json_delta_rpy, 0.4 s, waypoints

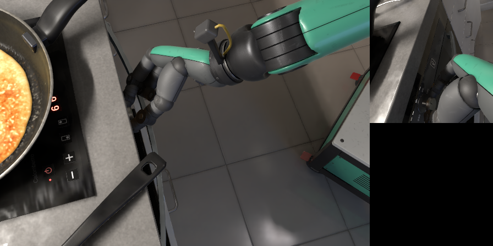R 607 648 807, 17 83 -54, 79 -44 -43, 8, tips 19 38 153, 25 79 154, 9 54 81. Camera 399 822 1406, 20 -32 -92, -82 -58 2

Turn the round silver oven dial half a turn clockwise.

{"arm": {"position": {"x": 0.4, "y": -3.3, "z": -2.2}, "rotation": {"roll": 10.6, "pitch": 13.2, "yaw": 1.2}, "grip": 0.00, "thumb": {"thumb_x": 8.2, "thumb_y": 21.1, "thumb_z": -6.9}, "index": {"index_x": 1.6, "index_y": -19.0, "index_z": -6.1}, "middle": {"middle_x": 0.0, "middle_y": 1.1, "middle_z": -1.6}}}
